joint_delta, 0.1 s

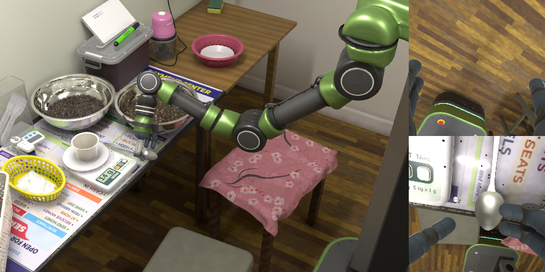R joints 78 38 74 43 -109 101, 269 -784 772, 0 0 -100, -96 -28 0, 48, tips 0 -33 131, 12 32 134, -12 32 133. L joints 6 37 54 39 -76 105, 718 221 646, 3 -1 -100, 45 -89 2, 126, tips 0 75 145, 12 -74 147, -12 -74 147. Torso joints 432. Camera 1275 26 1881, -67 -40 -63, -52 85 1

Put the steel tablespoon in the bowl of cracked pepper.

R506494482495514477498t500500500i500499499m500499499
